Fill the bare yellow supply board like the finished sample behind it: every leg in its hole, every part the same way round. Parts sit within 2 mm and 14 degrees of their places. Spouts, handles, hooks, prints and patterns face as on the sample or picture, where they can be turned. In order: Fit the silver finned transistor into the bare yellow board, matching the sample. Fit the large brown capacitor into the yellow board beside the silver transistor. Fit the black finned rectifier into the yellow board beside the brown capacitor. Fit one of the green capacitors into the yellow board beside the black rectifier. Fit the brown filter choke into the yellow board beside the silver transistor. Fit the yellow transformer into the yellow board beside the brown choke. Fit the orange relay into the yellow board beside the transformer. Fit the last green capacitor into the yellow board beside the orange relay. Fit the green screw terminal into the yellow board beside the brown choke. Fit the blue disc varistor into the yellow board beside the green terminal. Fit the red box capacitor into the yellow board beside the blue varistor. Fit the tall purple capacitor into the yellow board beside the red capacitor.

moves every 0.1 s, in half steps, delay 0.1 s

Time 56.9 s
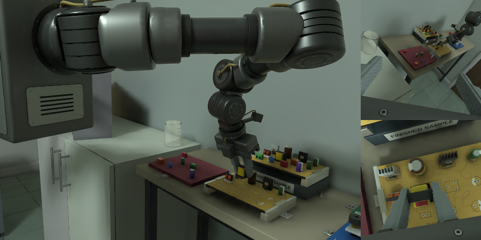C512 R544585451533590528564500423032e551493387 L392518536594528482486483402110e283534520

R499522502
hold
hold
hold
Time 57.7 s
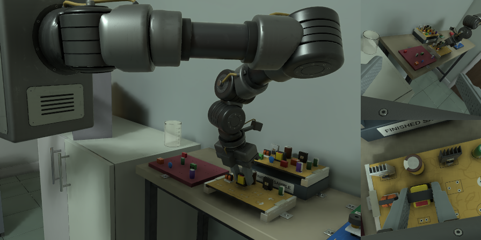C512 R544590452534590528564500423032e551497387 L393519537594528482486483402110e283534520

R500506500
R500508500
R500510500
R500508500
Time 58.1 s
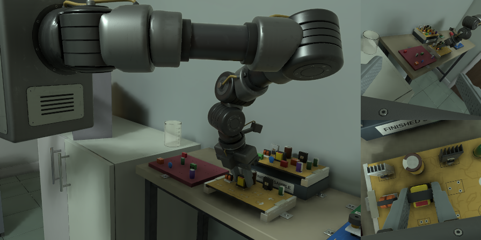C512 R544591452534590528564500423032e551498387 L393519537594528482486483402110e283534520

hold
R500502500
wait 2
R500502500500500500510
R500502500500500500507
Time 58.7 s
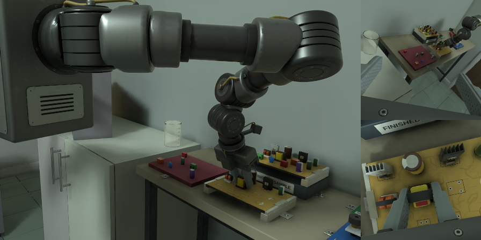C512 R544592452534590528564500423032e551499387 L392519537594528482486483402110e283534520

hold
hold
hold
hold
R501482498
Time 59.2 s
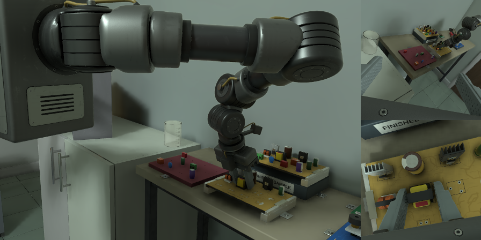C512 R544592452534590528564500423039e551499387 L393519537594528482486483402110e283534520

R498462499
R493440505501504503500
R480432517501512507500e497450528
R453440541504528515500e493442577
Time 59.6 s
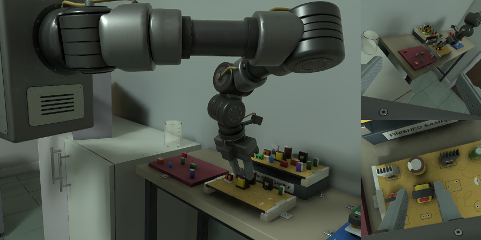C512 R543583452533590528563501422039e551495387 L393518537594528482486483402110e283534520

R426456564505542522500e485448622
R410474578505554527500e475460641
R408484582504562529500e462464640
R408490577504566529500e451456632
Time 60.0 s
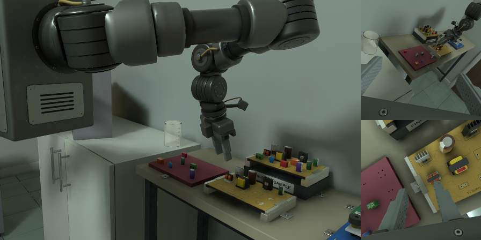C512 R528575465526594522535512407039e549484408 L393519537594528482486483402110e283534519

R409492576504570529500e446466618
R408496577502572528500e447486608
R407502579497572528500e447506599
R410506578497572525500e443514592
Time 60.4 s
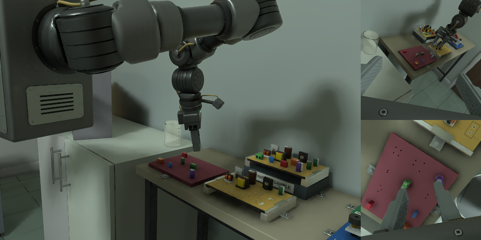C512 R509574481516598513484515403039e538478433 L392518537594528482486483402110e283534520

R409510580496570522500e441522587
R407516579495566520500e427512589
R409524576494560517500e426514582
R430542561494546513500e435534568
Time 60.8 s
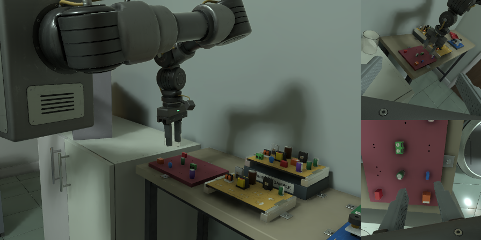C512 R490577498505600503438506421039e525481452 L393519537594528482486483402110e283534520

R450558542496532509500
R477564520498516504500
R495562506
R503550499
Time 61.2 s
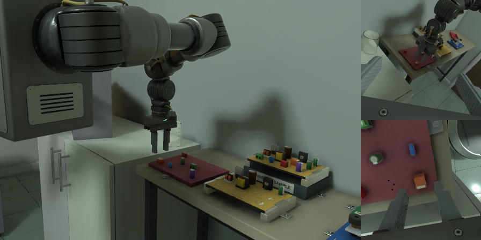C512 R481586506500600500424500435039e515490463 L392519537594528482486483402110e283534520

R501538498
R500528500
R500520500
R500510500
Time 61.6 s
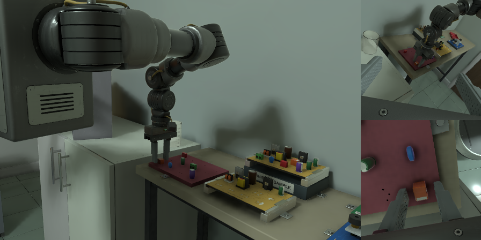C512 R481596506500600500424500435039e514497464 L392519537594528482486483402110e283534520

R501504498
hold
hold
hold
R500500500500502500472
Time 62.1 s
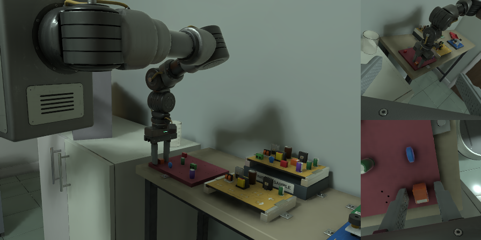C512 R481597505500600500424500435039e514498464 L392519537594528482486483402110e283534520

hold
hold
hold
hold
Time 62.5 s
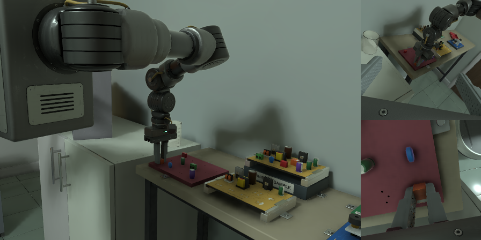C512 R481597506500600500423500436016e514498464 L393519537594528482486483402110e283534520

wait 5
R500482500
R500462500
R500438500
R504422496500496500500e508436488
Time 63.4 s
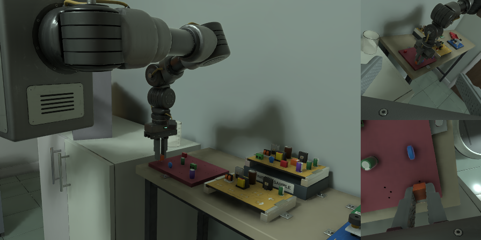C512 R481593506500600500423500436016e515495463 L393519537594528482486483402110e283534520

R522420478500474500500
R546430456500450500500
R566452439499428502500
R577472431497416501500
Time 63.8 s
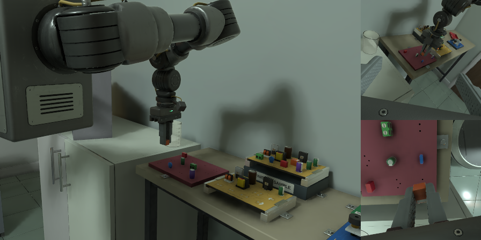C512 R487576500500600501441501419016e520482457 L392519537594528481486483403110e283534520

R577486431498410499500
R572490435500408500500e545468431
R563494440500410500500e539474434
R562494442500410500500
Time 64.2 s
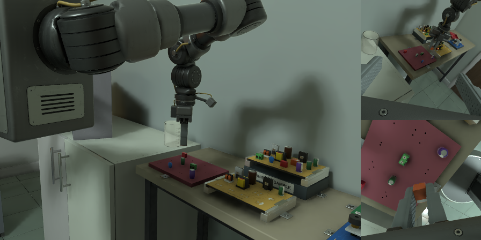C512 R502573486499600500501500400016e531475443 L393518537594528482486483402110e283534520

R562496442501410498500
R564498442501408498500
R561500443498408499500
R561500443498408499500e533508429
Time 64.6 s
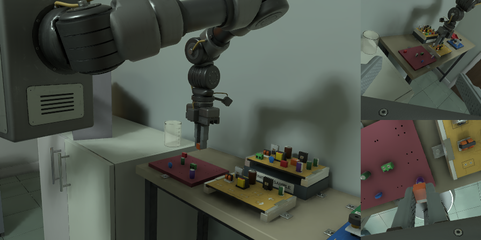C512 R514573476500600501554501416016e539472428 L393519537594528482486483403110e283534520

R561500445500410500500
R561504443500410500500e532522422
R563506440500410500500e526520424
R567508437500408500500e522520424
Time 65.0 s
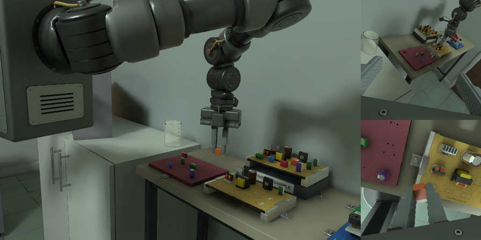C512 R526573464500600500594500465016e545474413 L392518537594528482486483402110e283534520

R569510436500408500500e519526420
R573514433501408498500
R574522432501414498500
R570534434500424500500e509534433
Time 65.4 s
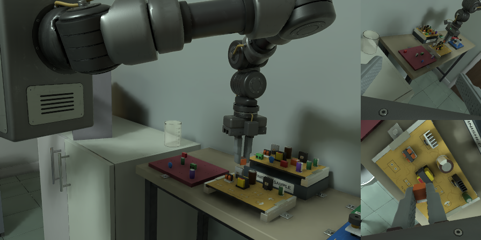C512 R542576449500600500593500536016e549479396 L393519537594528482486483403110e283534520

R549552455498448499500e508544461
R524564478498472499500
R506558496500488500500
R499540502e503538499
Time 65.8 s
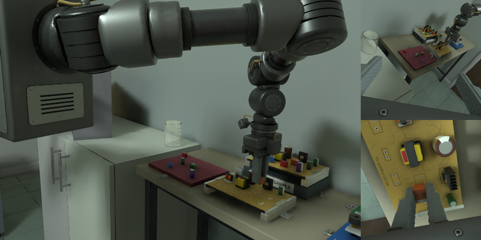C512 R551587441499600500577501564016e551487388 L393518536594528482486483402110e283534519

R497520501
R498506499501500498500
R500500500
hold
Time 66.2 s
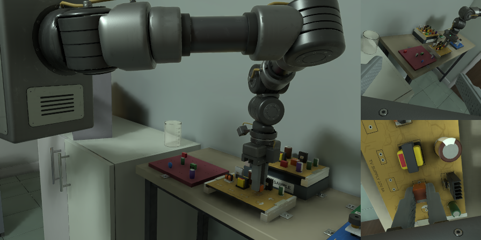C512 R551590441500600500576500564016e551492388 L393518537594528482486483403110e283534520

hold
R500502500
R498504499
R498506499
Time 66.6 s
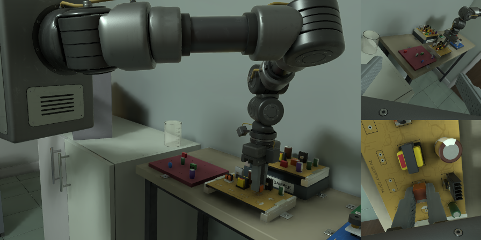C512 R551591441500600500576500565016e551492388 L393519537594528482486483402110e283534520

R500506500
R502508501
R500510500
hold
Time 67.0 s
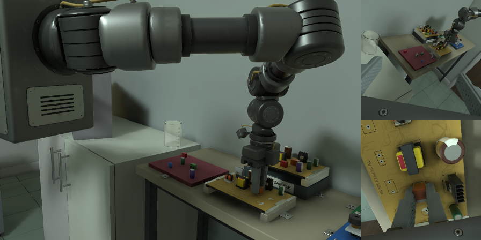C512 R551592441500600500576500565016e551493388 L393519537594528482486483402110e283534520

hold
R500502500
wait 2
R500502500500500500510
R500502500500500500507
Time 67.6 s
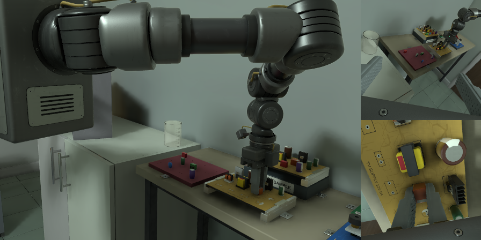C512 R551593441500600500576500565016e551493388 L392519537594528482486483402110e283534520

hold
hold
hold
hold
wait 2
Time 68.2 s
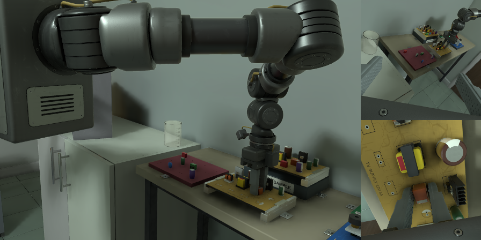C512 R551593441500600500576500565023e551493388 L393519537594528482486483402110e283534520

R500482500
R500462500
R496440504500504500500
R489428513501510498500
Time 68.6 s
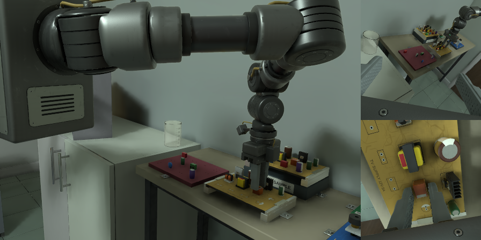C512 R551590441500600500576500565023e551492387 L393519537594528482486483402110e283534520

R467434544505528494500
R444452573509544491500
R430470593513556491500e493480581
R428482596516564490500e489484595
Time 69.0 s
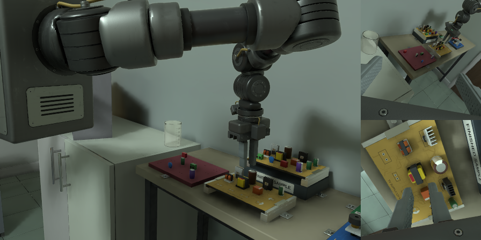C512 R543576452505600504589493545023e551486392 L393518536594528482486483402110e283534520

R426490595520570492500e484490599
R424496594523574494500e476494608
R426498595527574495500e466496615
R427500593527574495500e453484622
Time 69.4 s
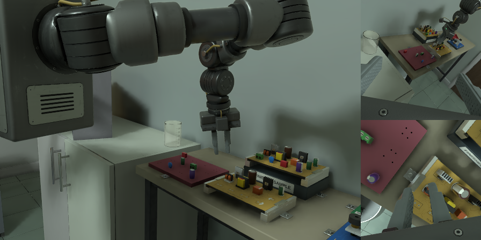C512 R529574469514598512599485503023e547483412 L393519537594528482486483402110e283534520

R427504593529572496500e443488626
R427508593530568499500e433496623
R426516595530564502500e420496621
R432524589530558502500e419508610
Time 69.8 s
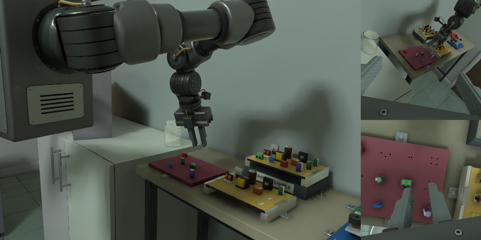C512 R512575491526594522584489447023e536481438 L392519537594528482486483402110e283534520

R443538575524546501500e429530590
R459554551517530502500
R480560526510516503500
R496556507
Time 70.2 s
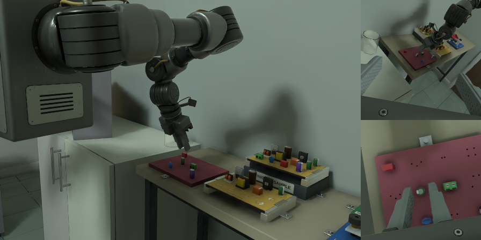C512 R502583504533590527566498425023e521487457 L392519537594528482486483402110e283534520

R503546499
R502536496
R498528499
R498520499e504522500
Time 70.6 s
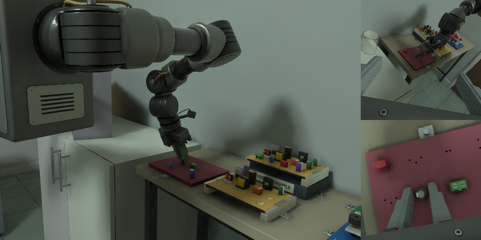C512 R502593505533590528564500423023e520495458 L393518537594528482486483402110e283534520

R500510500e504516497
Re504510497
Le500500500
hold
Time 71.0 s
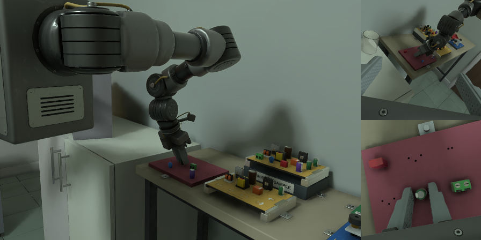C512 R502596505533590528565500424023e521498458 L393519537594528482486483403110e283534520

hold
hold
hold
R500500500500500500486
hold
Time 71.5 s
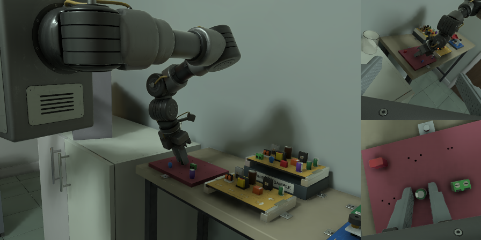C512 R502595505533590528564500424023e521498458 L392519537594528482486483402110e283534520

hold
R501500498
hold
R500500500500500500496
R500500500
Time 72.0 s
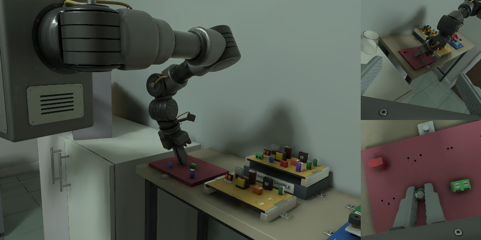C512 R502595505533590528564500424013e521498458 L393519537594528482486483402110e283534520

hold
hold
R500482500
R500462500
R500436500
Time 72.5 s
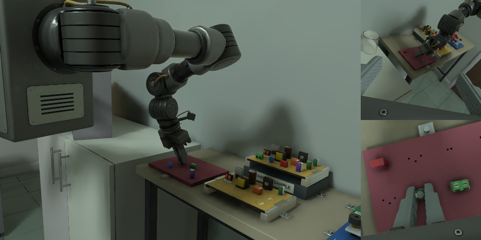C512 R502594505533590528565500424013e521497458 L393519537594528482486483402110e283534520

R504420496e503424490
R524418469e513410473
R547430441e539424443
R567450415e566452412
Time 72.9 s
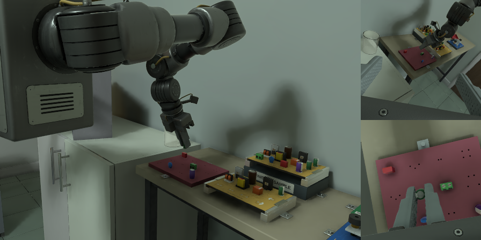C512 R505578501533590528565500424013e522483455 L392519537594528481486483403110e283534520

R580470401e575472394
R585486395
R584492397
R582496398
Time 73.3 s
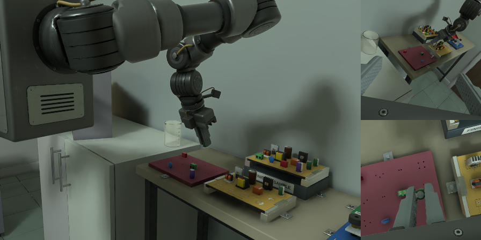C512 R521572481532590528565501424013e537476434 L393518537594528481486483403110e283534520

R580498397
R583502396
R583506396
R583510396
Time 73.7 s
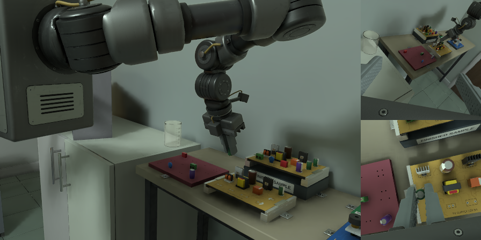C512 R537572460533590528565501424013e548480403 L392519537594528482486483403110e283534520

R582514398
R578524400
R572536408
R548554439
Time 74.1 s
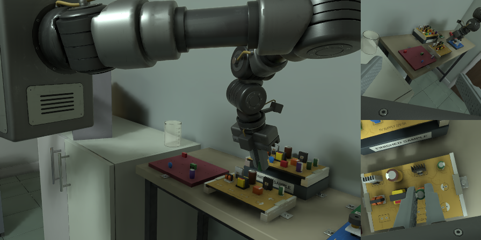C512 R552575442532590528564501424013e549489369 L393518537594528482486483403110e283534520

R524564469
R508558493
R502542501
R499522502
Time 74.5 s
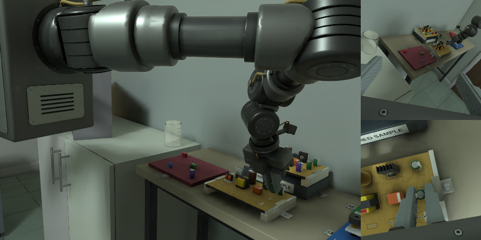C512 R559588433533590528564500423013e547496359 L393519537594528482486483402110e283534520

hold
hold
hold
hold
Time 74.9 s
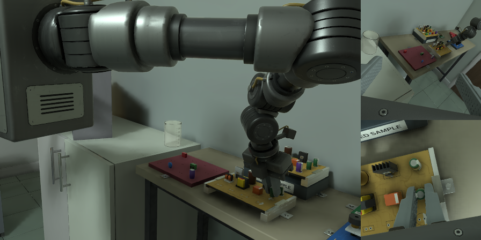C512 R559589433533590528564500424013e547497359 L393518537594528482486483402110e283534520

hold
R500502500
R500504500
R500506500
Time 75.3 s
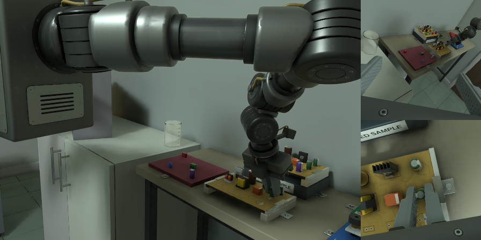C512 R559589433533590528564500424013e547497359 L393519537594528482486483402110e283534520

R500506500
R500508500
R500510500
R500508500
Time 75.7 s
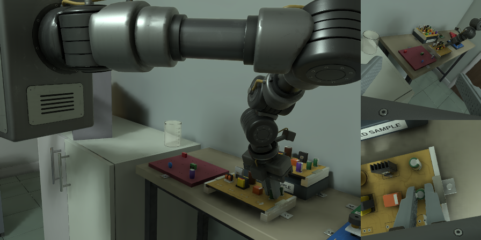C512 R559591433533590528564500424013e547498360 L393519537594528482486483402110e283534520

hold
hold
R500502500500500500510
R500502500500500500507
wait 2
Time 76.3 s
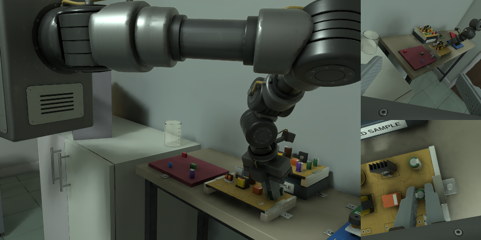C512 R559592433533590528564500424013e547498360 L392519537594528482486483402110e283534520

hold
hold
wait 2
R500482500500500500508
R499462502
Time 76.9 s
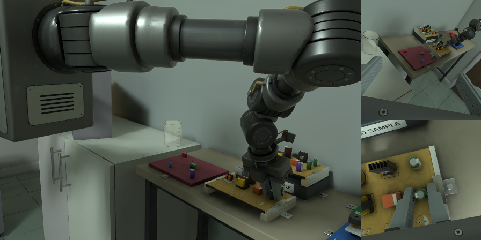C512 R559592433533590528564500424020e547498360 L393519537594528482486483402110e283534520

R494440508
R481430520
R459440551
R438458581
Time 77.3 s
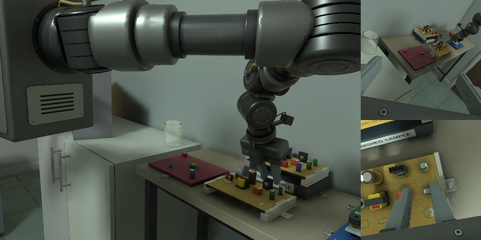C512 R556579436533590529564501423028e547495360 L393518536594528482486483402110e283534520

R423474602e522458658
R419486605e509460672
R417492604e493466677
R416496602
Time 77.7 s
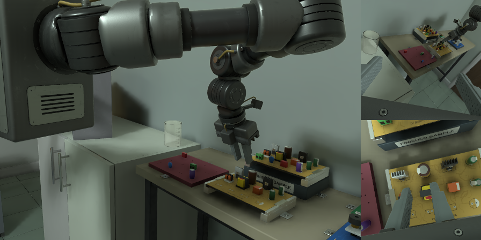C512 R541575456533590528565500424028e551487388 L393519537594528482486483402110e283534520

R416500602
R417506604
R417514604e432480656
R419522601e427484640
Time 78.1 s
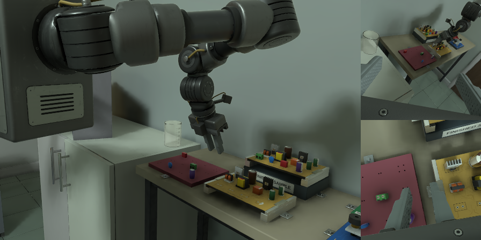C512 R526575475533590528564500423028e544484422 L393518537594528482486483402110e283534520

R432534584e434512612
R446552565e451542581
R472560535e473552547
R492562512e494560517
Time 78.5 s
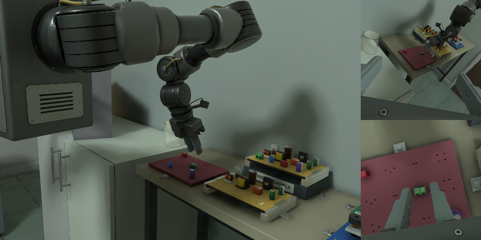C512 R510584494533590528564500423028e531485446 L392519537594528482486483402110e283534520

R501552498e504552500
R502540496
R501528498
R500520500
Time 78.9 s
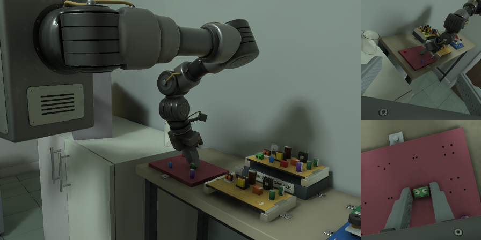C512 R510594494533590528564500424028e530495448 L393519537594528482486483402110e283534520

R500510500
hold
hold
R500500500500500500489
R500500500
